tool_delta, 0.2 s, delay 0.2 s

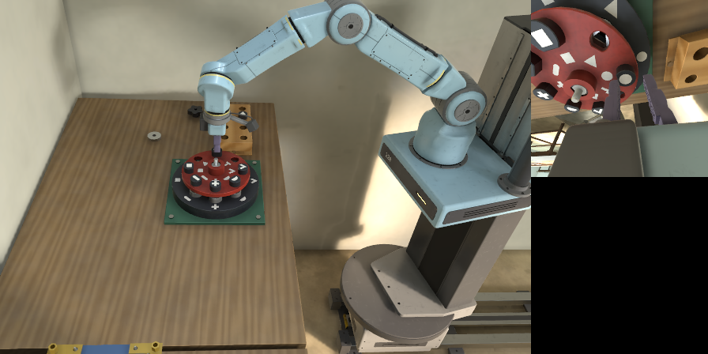R -73 774 1014, 0 100 0, -3 0 100, 31. Camera 880, 5 65 76, 100 -7 0

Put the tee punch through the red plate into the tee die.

R500580484500500551504
